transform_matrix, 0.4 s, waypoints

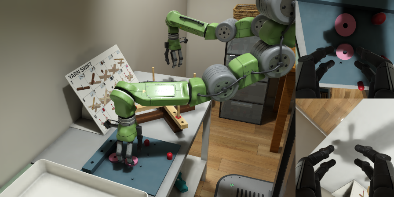R 557 -332 110, 0 0 -100, -72 70 0, 45, tips 19 -30 147, 18 30 147, -18 30 146, -18 -30 146. L 505 390 43, 0 0 -100, 3 -100 0, 48, tips 18 32 147, 18 -32 147, -18 -32 147, -18 32 147. Base. Camera 143 1050 703, 34 -80 -49, -93 -36 -5
right matrix: -0.695 -0.719 -0.002 0.557 -0.719 0.695 0.001 -0.332 0.001 0.002 -1.000 0.110; gripper: 0.045; thumb: 0.019 -0.030 0.147; index: 0.018 0.030 0.147; middle: -0.018 0.030 0.146; ring: -0.018 -0.030 0.146
left matrix: 0.999 0.032 0.002 0.505 0.032 -0.999 -0.002 0.390 0.002 0.002 -1.000 0.043; gripper: 0.048; thumb: 0.018 0.032 0.147; index: 0.018 -0.032 0.147; middle: -0.018 -0.032 0.147; ring: -0.018 0.032 0.147
base: 0.000 0.000 0.000

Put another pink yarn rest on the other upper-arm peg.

right matrix: -0.695 -0.719 -0.002 0.557 -0.719 0.695 0.000 -0.332 0.001 0.001 -1.000 0.110; ring: -0.018 -0.031 0.146
left matrix: 0.999 0.031 0.007 0.506 0.031 -1.000 0.000 0.390 0.007 0.000 -1.000 0.018; middle: -0.018 -0.033 0.147
